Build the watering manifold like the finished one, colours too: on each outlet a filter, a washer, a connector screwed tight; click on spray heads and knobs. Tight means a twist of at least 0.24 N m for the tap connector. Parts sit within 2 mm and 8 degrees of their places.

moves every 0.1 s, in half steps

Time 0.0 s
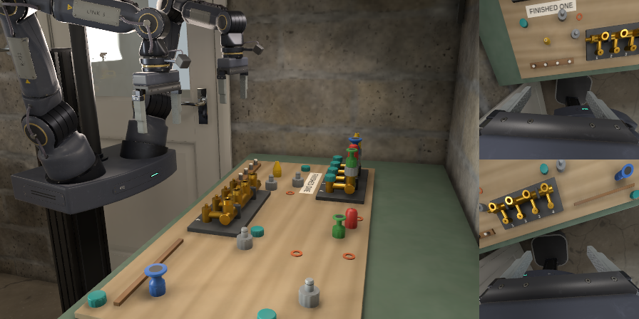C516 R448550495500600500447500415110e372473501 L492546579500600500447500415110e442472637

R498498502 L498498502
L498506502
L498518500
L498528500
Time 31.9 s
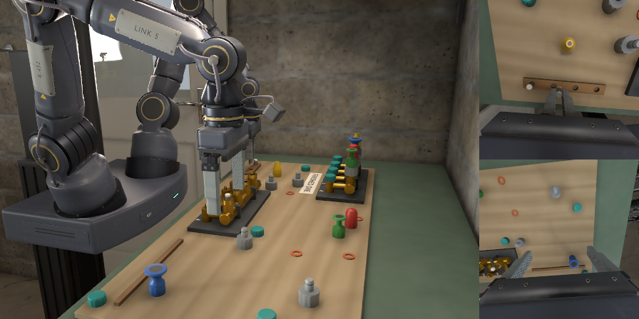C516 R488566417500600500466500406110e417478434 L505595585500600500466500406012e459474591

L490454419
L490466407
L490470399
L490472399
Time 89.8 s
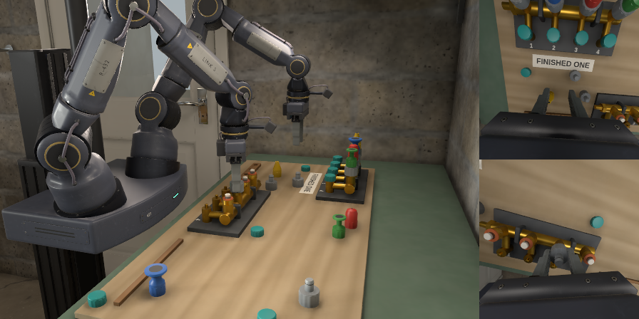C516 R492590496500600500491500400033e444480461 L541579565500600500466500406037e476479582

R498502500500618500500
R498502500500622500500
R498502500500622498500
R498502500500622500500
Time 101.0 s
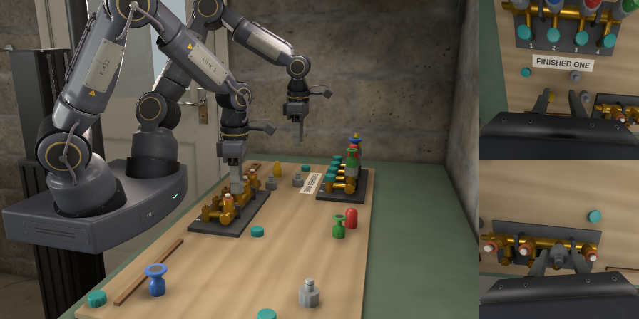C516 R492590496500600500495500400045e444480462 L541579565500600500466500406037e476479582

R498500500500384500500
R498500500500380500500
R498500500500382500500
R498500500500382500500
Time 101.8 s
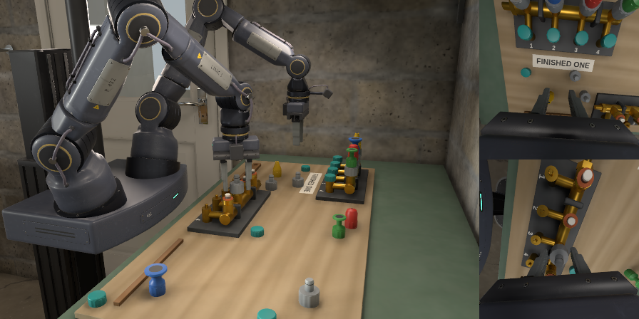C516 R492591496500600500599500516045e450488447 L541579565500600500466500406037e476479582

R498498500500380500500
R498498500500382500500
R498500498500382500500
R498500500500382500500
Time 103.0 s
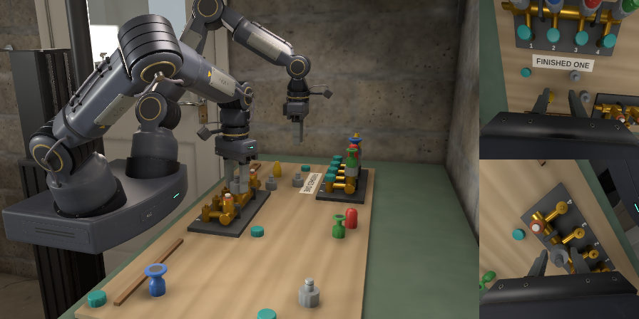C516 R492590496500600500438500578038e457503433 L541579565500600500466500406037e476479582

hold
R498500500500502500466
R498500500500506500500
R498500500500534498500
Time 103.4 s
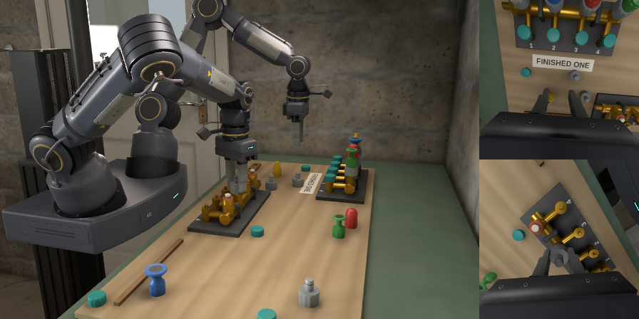C516 R492590496500600500442500581033e457503433 L541579565500600500466500406037e476479582

R498500500500568498500
R498500500500594500500
R498500500500610500500
R498500500500614498500
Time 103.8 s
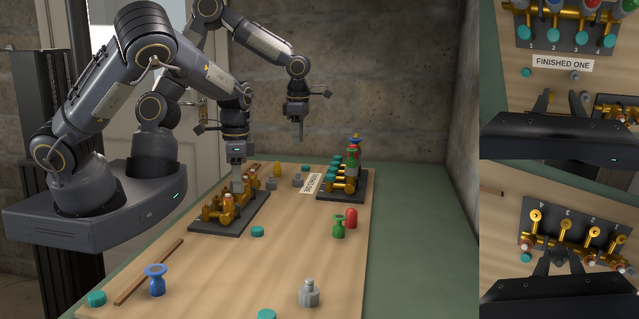C516 R492590496500600500510500599033e455498437 L541579565500600500466500406037e476479582

R498500500500618498500
R498500500500618498500e490478523
R498500500500616498500
R498500500500618498500
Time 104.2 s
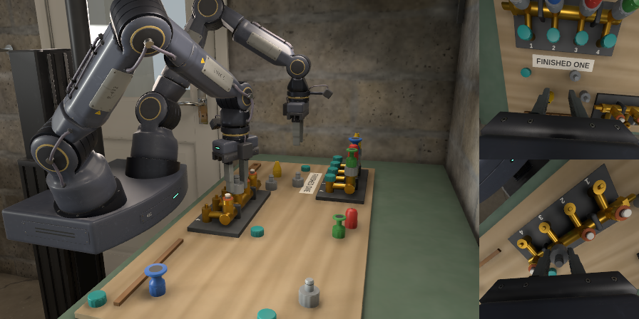C516 R492591496500600500583500555033e452492442 L541579565500600500466500406037e476479582

R498500500500616498500
R498500498500616498500
R498500498500614498500
R498500498500616498500
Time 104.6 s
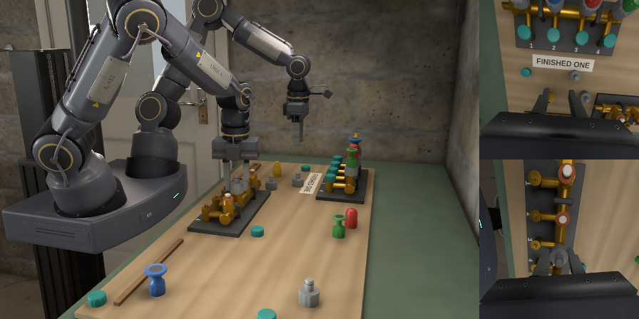C516 R492591496500600500596500472033e449487449 L541579565500600500466500406037e476479582

R498500500500618498500
R498500500500618498500
R498500500500616500500
R496500499500616500500
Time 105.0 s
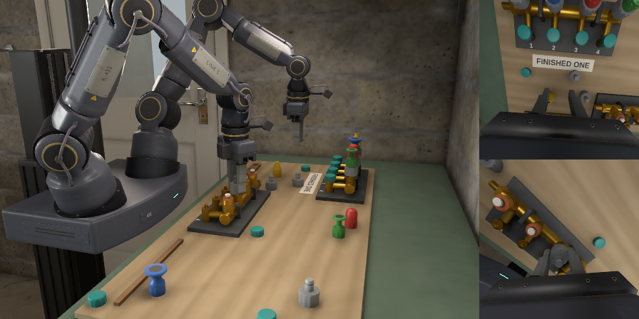C516 R493591496500600500540500408033e446483456 L541579565500600500466500406037e476479582

R496500499498618500500
R496500499500618500500
R496500499500618500500
R496500499500618500500
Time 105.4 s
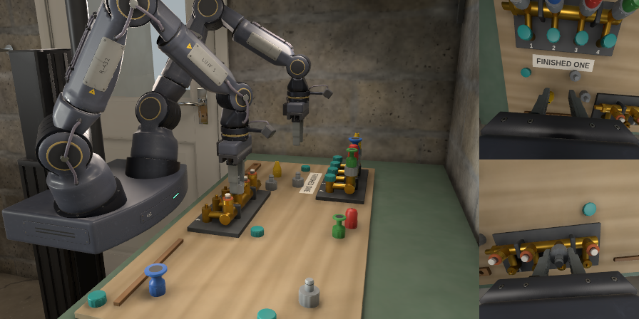C516 R493591496500600500454500411033e443480464 L541579565500600500466500406037e476479582

R496500499500616500500
R496500499500614500500
R498500500500616500500e492496535
R498500500500616500500
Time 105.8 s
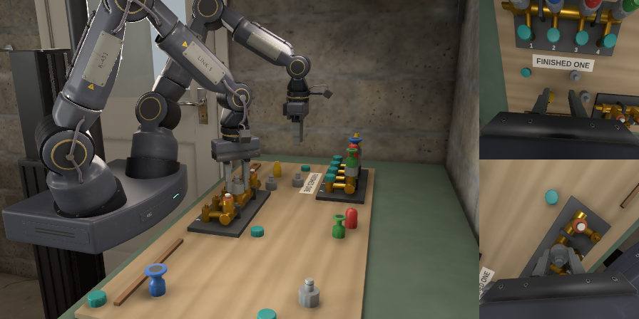C516 R492591496500600500403500478033e441478473 L541579565500600500466500406037e476479582

R498500500500616500500
R498500500500604500500
R498500500500588500500
R498500500500570500500
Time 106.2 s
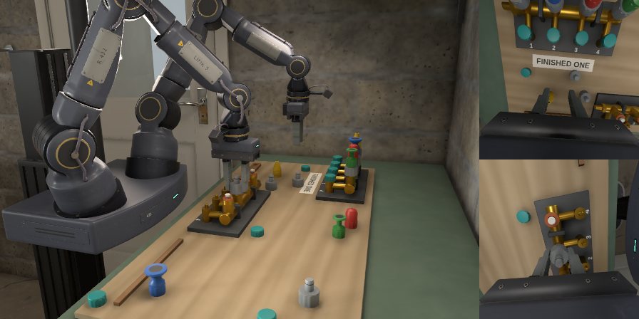C516 R492591496500600500413500549033e438477481 L541579565500600500466500406037e476479582

R498500500500560500500
R498500500500550500500
R498500500500542500500
R498500500500526500500
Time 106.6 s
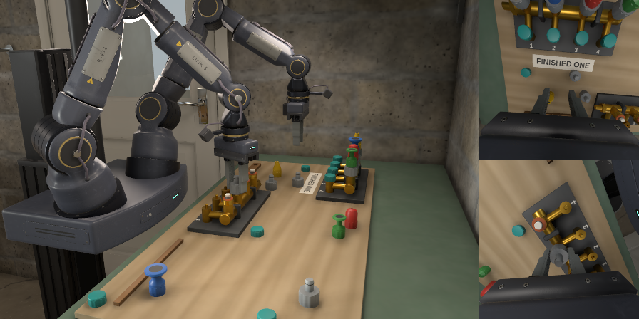C516 R493591496500600500432500574033e437477486 L541579565500600500466500406037e476479582

hold
hold
R496500497500504500513
hold
hold
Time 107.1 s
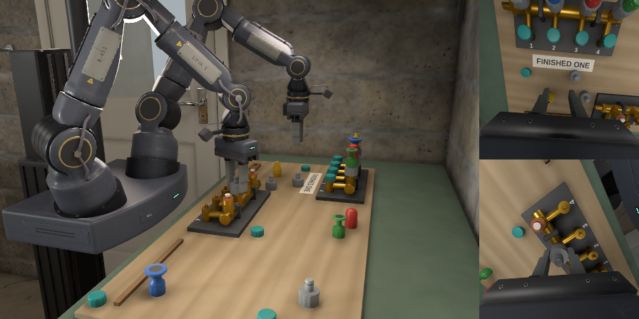C516 R492591496500600500434500575040e437477486 L541579565500600500466500406037e476479582

hold
R498496500
R498484500
R498464500
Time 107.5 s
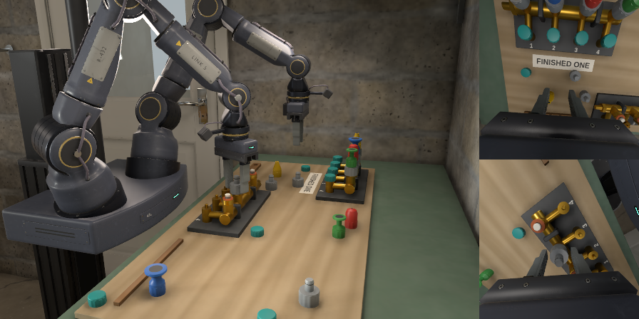C516 R492590496500600500435500576046e437477486 L541579565500600500466500406037e476479582

R498434498500498498500
R502418488500488498504
R513440451500454500500
R526474413500416502500
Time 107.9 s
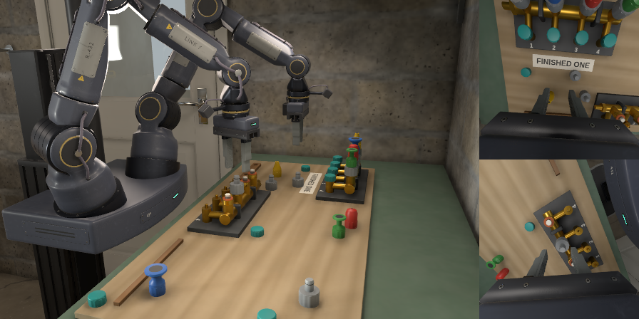C516 R494576492501600500424501565046e430473479 L541579565500600500466500406037e476479582

R531500394500400502500
R534506392500396500500
R531508394500394500500
R532510392500394500500
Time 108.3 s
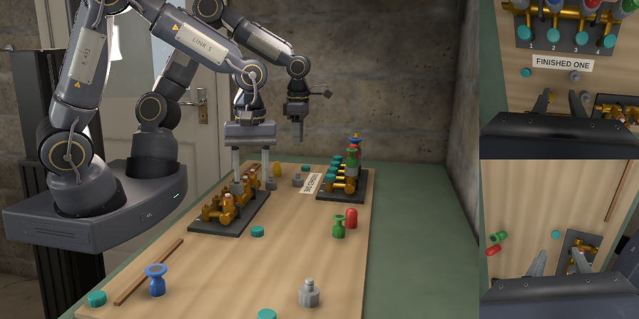C516 R501577469500600500400500493050e435475463 L541579565500600500466500406037e476479582

R532512392500394498500
R531514396500396498500
R532516392498394500500
R531518396498396500500
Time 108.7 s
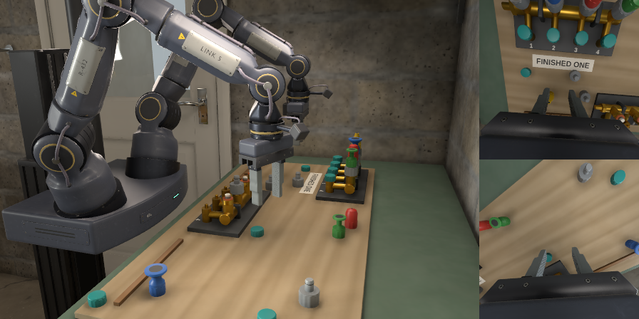C516 R508580446500600500434500425050e441481448 L541579565500600500466500406037e476479582

R533518396500396500500
R533518394500394500500
R530520400498400498500
R527522405498404498500
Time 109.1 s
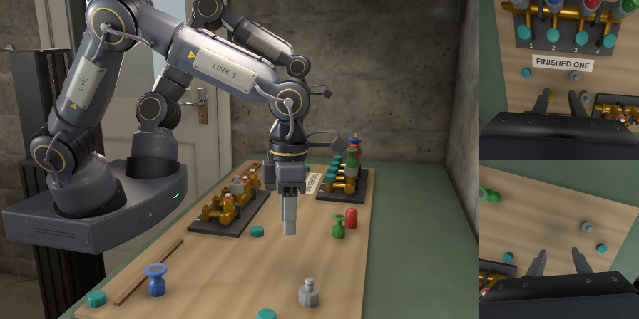C516 R516584423500600500506500400050e446491435 L541579564500600500466500406037e476479582

R523520417500416500500
R521520431500430500500
R515518452498448498500
R510516465498460498500
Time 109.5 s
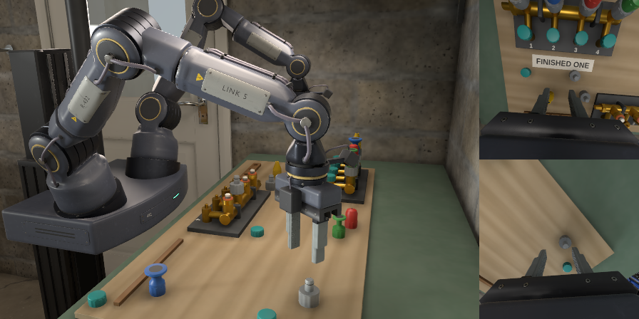C516 R520589407500600500556500417050e450501426 L541579564500600500466500406037e476479582

R505514481498478500500
R501514492500490500500
R500510500
R498504500
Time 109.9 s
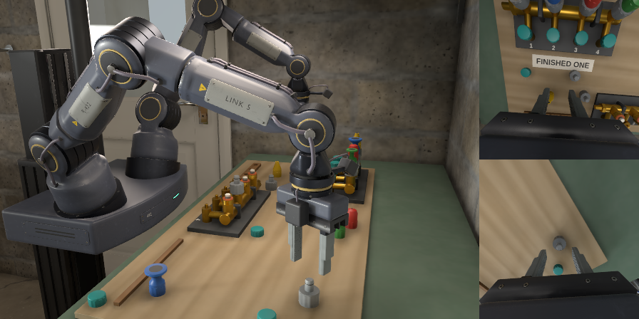C516 R522592405500600500565500424050e451504424 L541579564500600500466500406037e476479582

hold
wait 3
R498498502
R497498504
hold
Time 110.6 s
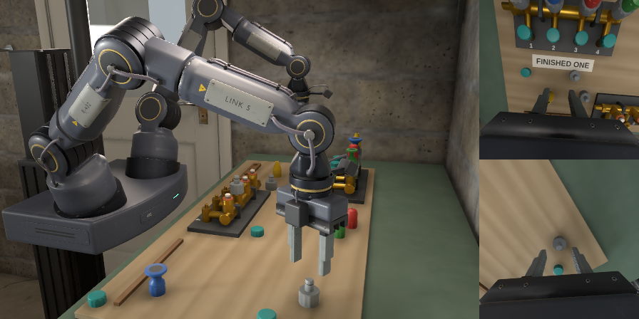C516 R521592405500600500565500424050e451504424 L541579564500600500466500406037e476479582

hold
hold
R498510500
R498524500
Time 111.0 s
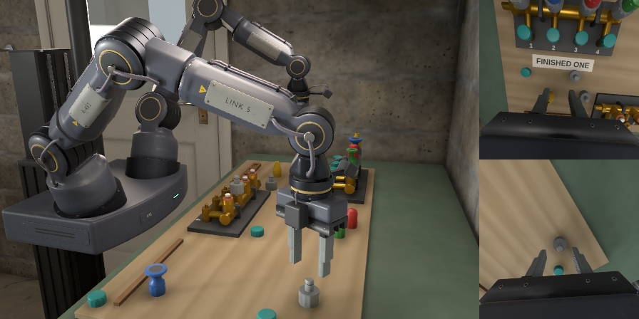C516 R521594405500600500565500424050e451504424 L541579565500600500466500406037e476479582

R498542500
R498552500
R498552500
R498544502
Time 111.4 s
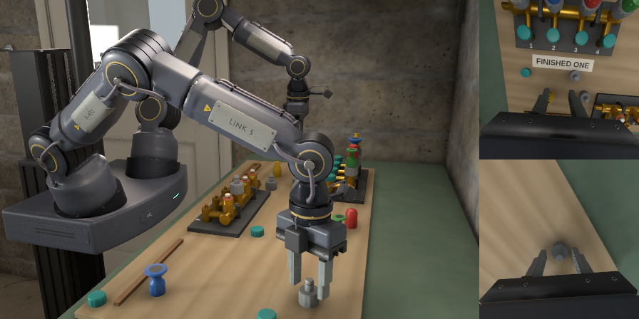C516 R521605405500600500564500424050e454509423 L541579564500600500466500406037e476479582

R500528502
R500512500
R498502500
hold
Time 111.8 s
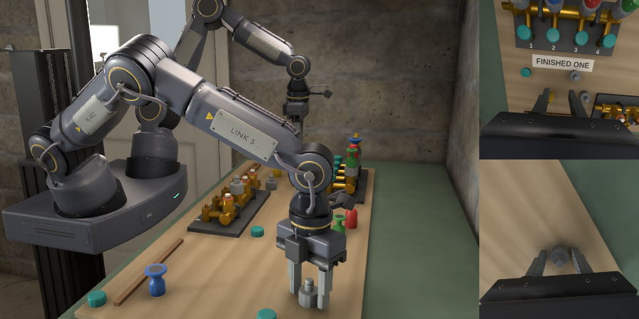C516 R521608405500600500565500424050e455511422 L541579564500600500466500406037e476479582

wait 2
R498498502500500500460
R498498502500500500460
R498500500498498500460
hold
R500498502500500500460
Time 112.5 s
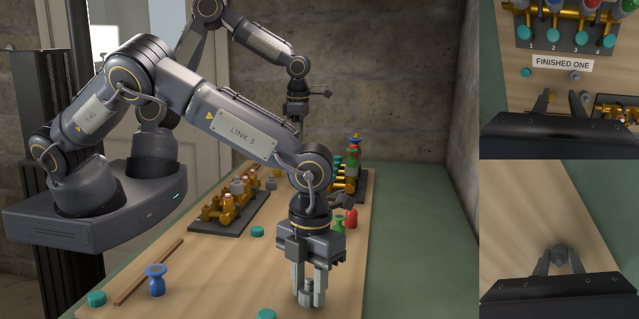C516 R521608405500600499565500424033e455511422 L541579564500600500466500406037e476479582

hold
R497492504500496500500
R494482509500488500500
R485470528500468500500
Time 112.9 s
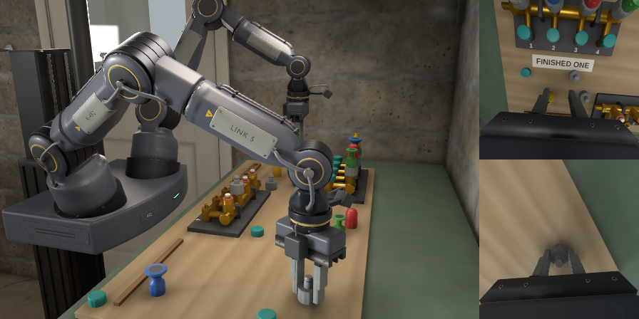C516 R521606406500600500568500427033e454510423 L541579564500600500466500406037e476479582

R474462554500440500500
R464456575500418500500
R458458586500406500500
R458462590500404500500
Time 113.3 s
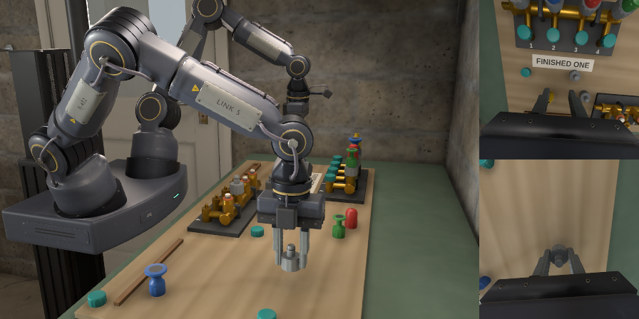C516 R514598420501600499597499475033e446499425 L541579565500600500466500406037e476479582

R458464590500404502500
R457464592500400502500e467474502
R455466594502400500500e471478501
R455468594502400500500e475478504
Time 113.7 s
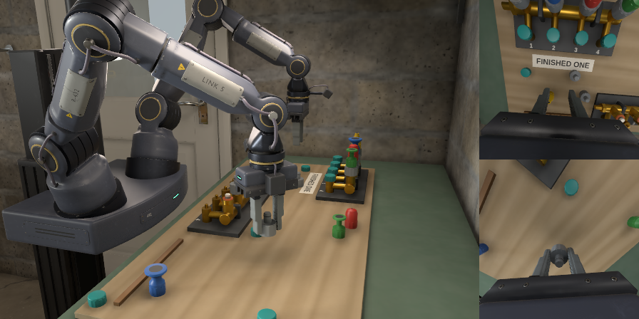C516 R505590440500600500588500547033e439492426 L541579565500600500466500406037e476479582

R455470592500400500500
R457472592500402502500
R457474594500402502500
R458476588500406500500
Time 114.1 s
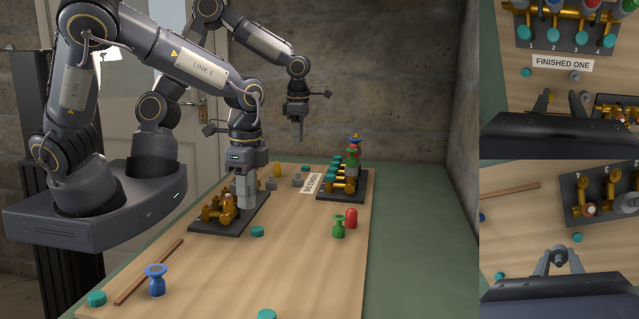C516 R496584460500600499533501594033e435488428 L541579565500600500466500406037e476479582

R459478584502410500500
R465484571502424502500
R471490558500438502500
R478498545500452500500
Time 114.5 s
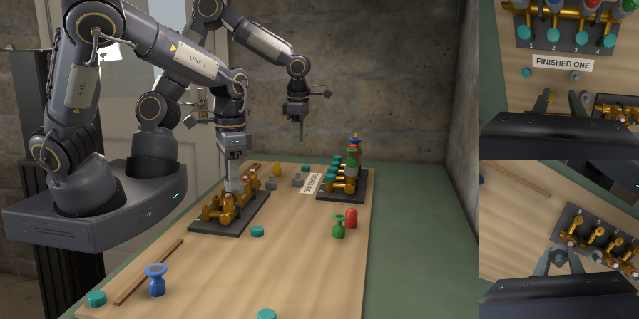C516 R489581476500600499475501597033e436488430 L541579565500600500466500406037e476479582

R484504532502466500500
R489510518502480500500
R495512507
R498510502
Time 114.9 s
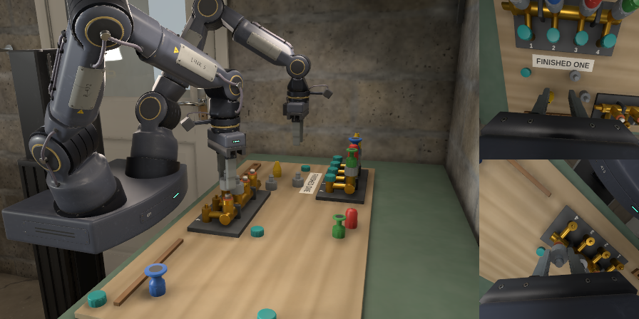C516 R487583481500600500458500591033e439489430 L541579565500600500466500406037e476479582

R498506500500500500500
hold
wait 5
R498500498
hold
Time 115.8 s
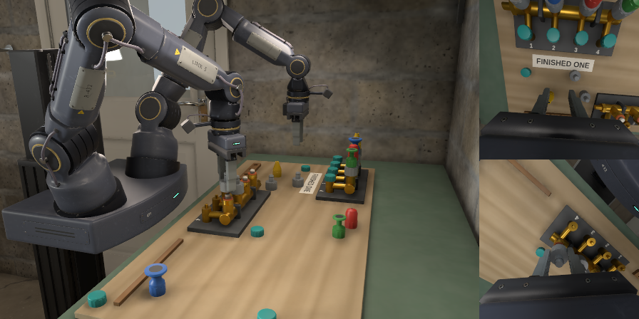C516 R487584481500600500458500591033e439489430 L541579565500600500466500406037e476479582

hold
hold
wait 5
R496508499
R496518499
